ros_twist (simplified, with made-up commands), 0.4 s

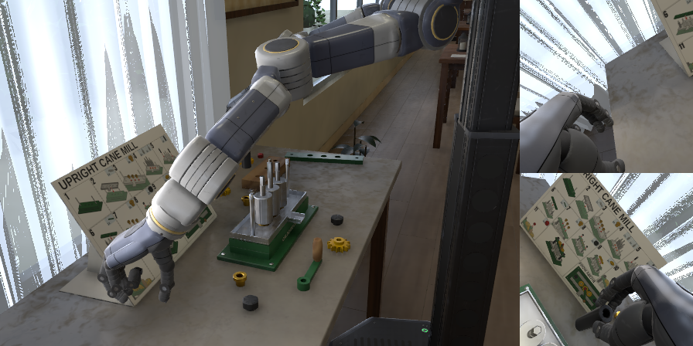R 461 94 260, 0 0 -100, 99 17 0, 15, tips 15 32 124, 24 62 126, 6 62 125, -10 42 56, -22 42 51. L 519 636 193, 0 0 -100, -100 0 0, 45, tips 15 -17 125, 24 -76 126, 6 -76 125, -10 -41 66, -21 -39 59. Base. Camera 241 1200 622, 15 -91 -37, -99 -15 -3

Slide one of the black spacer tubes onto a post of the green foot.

right_twist: {linear: {x: -0.057, y: 0.201, z: 0.002}, angular: {x: 0.00, y: 0.00, z: 0.00}}
right_gripper: {position: 0.001}
right_thumb: {thumb_x: 0.000, thumb_y: 0.000, thumb_z: 0.000}
right_index: {index_x: 0.000, index_y: 0.000, index_z: 0.000}
right_middle: {middle_x: 0.000, middle_y: 0.000, middle_z: 0.000}
right_ring: {ring_x: 0.000, ring_y: 0.000, ring_z: 0.000}
right_little: {little_x: 0.000, little_y: 0.000, little_z: 0.000}
left_twist: {linear: {x: 0.000, y: 0.001, z: 0.000}, angular: {x: 0.00, y: 0.00, z: 0.00}}
left_gripper: {position: 0.045}
left_thumb: {thumb_x: 0.000, thumb_y: 0.000, thumb_z: 0.000}
left_index: {index_x: 0.000, index_y: 0.000, index_z: 0.000}
left_middle: {middle_x: 0.000, middle_y: 0.000, middle_z: 0.000}
left_ring: {ring_x: 0.000, ring_y: 0.000, ring_z: 0.000}
left_little: {little_x: 0.000, little_y: 0.000, little_z: 0.000}
cmd_vel: {linear: {x: 0.000, y: 0.000}, angular: {z: 0.000}}
